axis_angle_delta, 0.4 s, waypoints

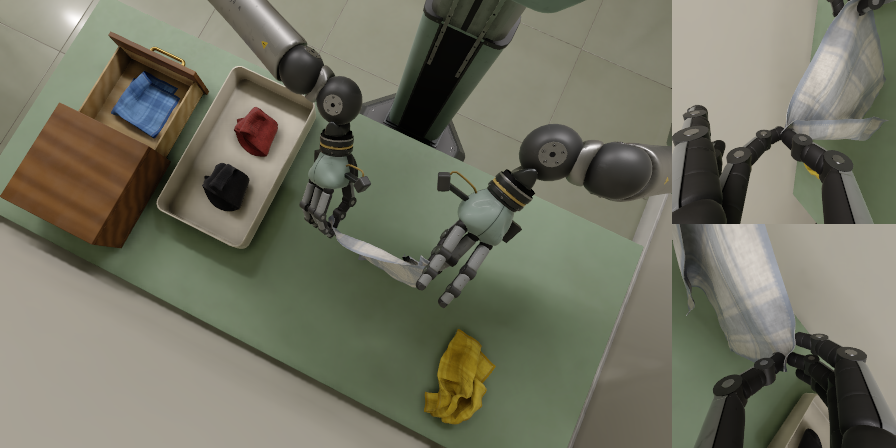R 533 -62 1053, 73 30 -62, 66 -55 51, 0, tips 0 -7 142, 23 19 146, 0 10 143, -23 20 146. L 531 129 1166, 81 -22 -54, -56 -3 -83, 0, tips 0 6 142, 23 -89 140, 0 -6 148, -23 -78 145. Base. Camera 622 -5 1783, -12 -6 -99, -46 89 0

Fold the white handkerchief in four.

right position: -0.3 -0.7 0.5; rotation: -0.75 0.02 0.67 3.0; thumb: 0.0 1.0 -0.5; index: 0.0 0.0 0.0; middle: 0.0 -1.4 -0.6; ring: 0.0 0.0 0.0
left position: -0.3 -0.2 -0.5; rotation: 0.50 0.05 -0.87 5.4; gripper: 0.0; thumb: 0.0 -2.1 -1.3; index: 0.0 -0.1 0.0; middle: 0.0 4.1 -3.2; ring: 0.0 0.0 0.0
base: 0.0 0.0 0.0
